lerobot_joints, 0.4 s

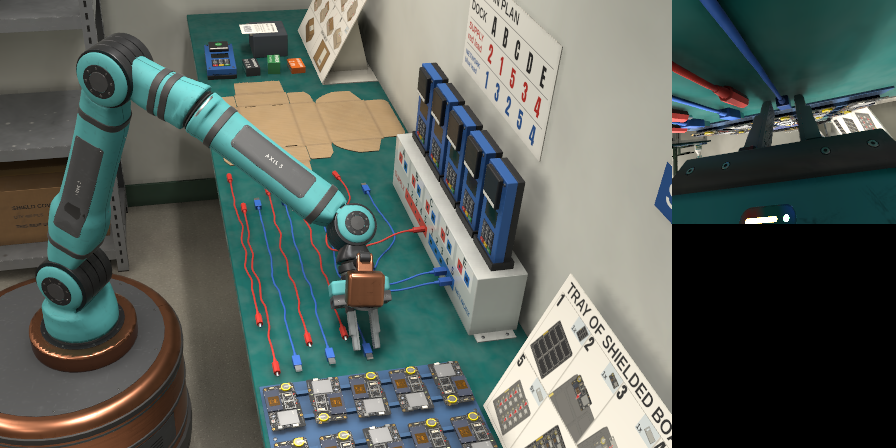R joints 33 14 106 -59 47 96, 638 -539 16, -1 -74 -67, 100 -2 0, 27. Base. Camera 305 -1656 1098, 19 80 -57, 98 -21 3
{"j1.pos": 32.8, "j2.pos": 14.2, "j3.pos": 106.0, "j4.pos": -59.0, "j5.pos": 47.4, "j6.pos": 95.6, "grip.pos": 24, "forward.pos": 0.0, "left.pos": 0.0, "turn_left.pos": 0.0}

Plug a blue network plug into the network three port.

{"j1.pos": 33.0, "j2.pos": 13.6, "j3.pos": 105.9, "j4.pos": -58.5, "j5.pos": 46.6, "j6.pos": 93.6, "grip.pos": 0, "forward.pos": 0.0, "left.pos": 0.1, "turn_left.pos": 0.0}
